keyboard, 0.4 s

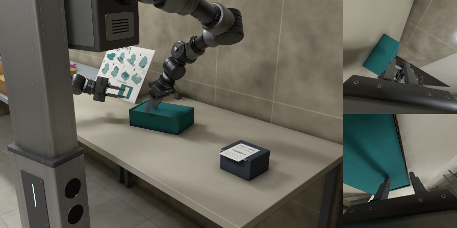R -87 481 1430, -47 86 20, -49 -7 -87, 51. L -228 454 1561, 98 20 -1, 19 -95 26, 22. Base. Camera 1353, 0 34 94, 100 0 0

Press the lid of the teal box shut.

R> d1 r17 s4 x21 L> d4 r4 s2 i3 e2 j5 z13
